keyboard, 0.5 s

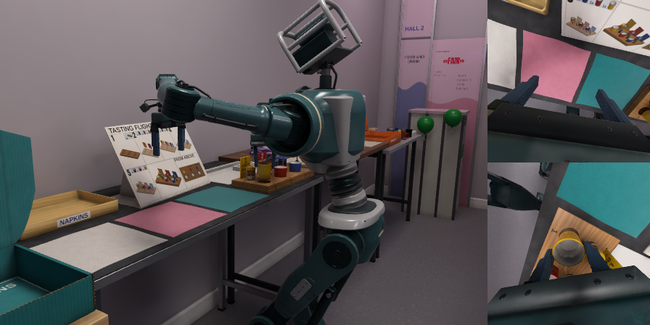R 84 321 1628, 1 100 -1, -100 1 -8, 57. L -240 220 1349, 0 100 0, 51 0 86, 110. Base. Camera 1263, 0 19 98, 100 0 0

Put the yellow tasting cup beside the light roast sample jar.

R> f11 x3
